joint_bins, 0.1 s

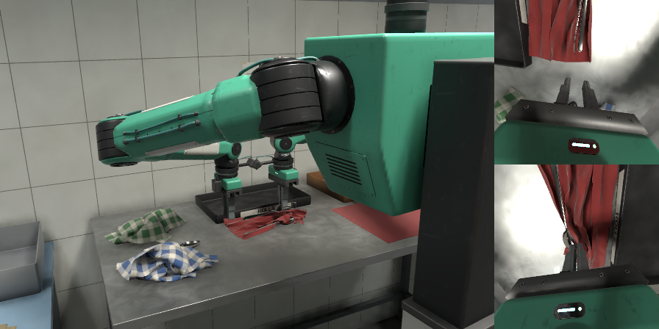R joints 82 24 -109 92 81 -68 -19, 571 -78 71, -1 -1 -100, 100 -1 -1, 3. L joints 73 34 -96 98 73 -77 -28, 558 129 83, 0 -1 -100, -100 9 0, 24. Torso joints 782. Base. Camera -508 642 567, 85 -46 -27, -48 -87 -3

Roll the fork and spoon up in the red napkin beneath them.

129 129 129 130 129 127 129 8 128 128 128 128 128 128 128 56 128 128 128 128
